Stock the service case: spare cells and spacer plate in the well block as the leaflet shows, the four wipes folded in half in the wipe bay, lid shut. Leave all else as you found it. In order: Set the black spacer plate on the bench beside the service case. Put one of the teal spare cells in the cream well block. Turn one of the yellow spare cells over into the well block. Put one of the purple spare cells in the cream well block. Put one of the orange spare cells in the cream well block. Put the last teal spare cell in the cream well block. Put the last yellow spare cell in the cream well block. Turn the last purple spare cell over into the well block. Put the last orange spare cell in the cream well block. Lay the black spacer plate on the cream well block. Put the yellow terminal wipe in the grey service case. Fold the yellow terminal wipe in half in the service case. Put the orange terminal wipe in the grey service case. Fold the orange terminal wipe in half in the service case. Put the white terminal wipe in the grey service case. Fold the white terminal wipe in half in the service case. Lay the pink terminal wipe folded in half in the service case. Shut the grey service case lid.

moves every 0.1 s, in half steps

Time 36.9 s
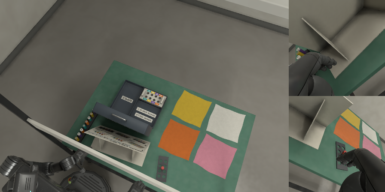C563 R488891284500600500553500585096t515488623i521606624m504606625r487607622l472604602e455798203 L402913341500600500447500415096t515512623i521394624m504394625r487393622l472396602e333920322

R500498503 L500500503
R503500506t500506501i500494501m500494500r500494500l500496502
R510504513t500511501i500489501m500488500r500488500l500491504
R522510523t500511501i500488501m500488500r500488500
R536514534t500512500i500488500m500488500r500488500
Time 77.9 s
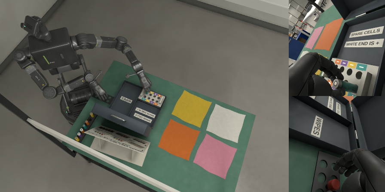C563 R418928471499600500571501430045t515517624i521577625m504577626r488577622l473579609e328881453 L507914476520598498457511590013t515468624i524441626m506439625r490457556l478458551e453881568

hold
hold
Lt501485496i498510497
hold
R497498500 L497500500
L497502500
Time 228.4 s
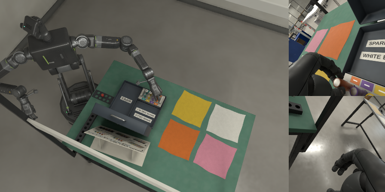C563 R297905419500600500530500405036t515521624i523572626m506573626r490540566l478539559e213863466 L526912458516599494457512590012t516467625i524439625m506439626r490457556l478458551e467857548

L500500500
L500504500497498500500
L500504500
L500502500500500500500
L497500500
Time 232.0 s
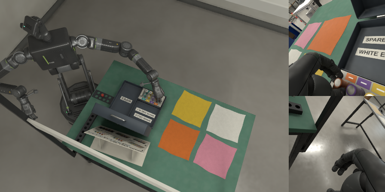C563 R297905419500600500530500405036t515521624i523572626m506573626r490540566l478539559e213863466 L528919458503600497456504590018t515469625i525436626m506436626r490457556l478458551e466863538

Lt500506499i499495500m500495499r500501504l501502503
Li499498500m500497499r500502507l500502506
Ll500501504
Lr499500504
Lr500500502l501500502
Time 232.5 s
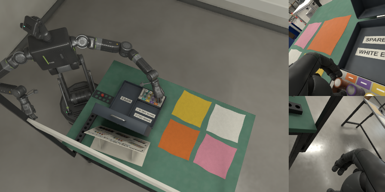C563 R297905419500600500530500405036t515521624i523572626m506573626r490540566l478539559e213863466 L528919458503600497456504590028t515475624i524432626m506431625r490459564l478461557e466863538

Lr500500502
hold
Lr500500502l500500502
L499494499
L499488499l500500501
L494478500
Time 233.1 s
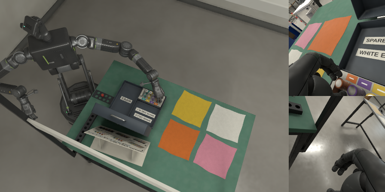C563 R297905419500600500530500405036t515521624i523572626m506573626r490540566l478539559e213863466 L528917458503600497456504590028t515475624i524432626m506431625r490459566l479461560e466863538

L489468503501498501500r500501500
L479466504501494501500
L463466505500490500500
L445474509500486500500
L426484513501482501500
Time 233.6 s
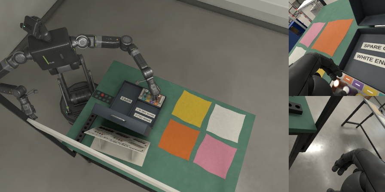C563 R297905419500600500530500405036t515521624i523572626m506573626r490540566l478539559e213863466 L518910460503600498448503585028t515475624i524432626m506431625r490460566l479461560e467856548

L415494513500478503500
L414496512499476501500
L412496513500478503500
L412494513500478503500
L415494513500476503500
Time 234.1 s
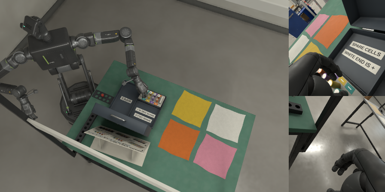C563 R297905419500600500530500405036t515521624i523572626m506573626r490540566l478539559e213863466 L495909464502600499431503572028t515475624i524432626m506431625r490460566l479461560e467845558

L415496513500476503500
L415498513500478503500
L414500512500478503500
L414500509500480503500
L414502506501482501500
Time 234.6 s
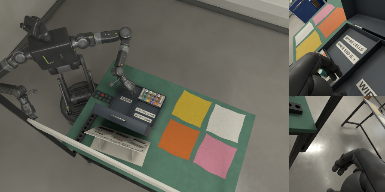C563 R297905419500600500530500405036t515521624i523572626m506573626r490540566l478539559e213863466 L471909467501600499418502557028t515475624i524432626m506431625r490460566l479461560e467845559

L415506505501486501500
L415508502501488501500e502544467
L415508502501488501500
L414508501501488501500
L414510503501488501500
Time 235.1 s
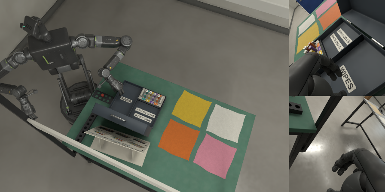C563 R297905419500600500530500405036t515521624i523572626m506573626r490540566l478539559e213863466 L448911468501600499411501546028t515475624i524432626m506431625r490460566l479461560e467858549

L414510503501488501500
L418510502501490501500
L419512503501492501500
L426516505501494501500e478544443
L436520506501496501500e494498436
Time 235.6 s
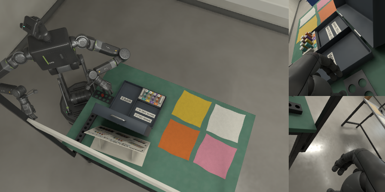C563 R297905419500600500530500405036t515521624i523572626m506573626r490540566l478539559e213863466 L426915470500600499408500539028t515475624i524432626m506431625r490460566l479461560e461876534

L446522508500496500500e505466434
L456522509e502466439
L465520507501500501500e498476452
L476514507e497486466
L487508504e499492482
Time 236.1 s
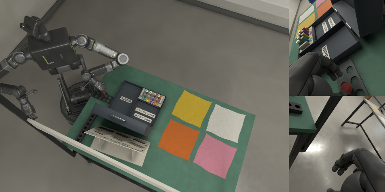C563 R297905419500600500530500405036t515521624i523572626m506573626r490540566l478539559e213863466 L416920472500600499407500537028t515475624i524432626m506431625r490460566l479461560e461869519

hold
hold
hold
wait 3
L501502501
hold
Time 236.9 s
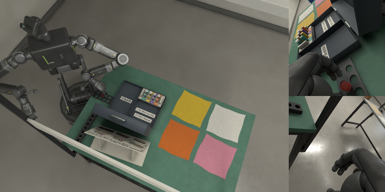C563 R297905419500600500530500405036t515521624i523572626m506573626r490540566l478539559e213863466 L416921472500600500407500537028t515475624i524432626m506431625r490460566l479461560e461869518

hold
hold
L501506499
L503512500
L501522501
L501526501
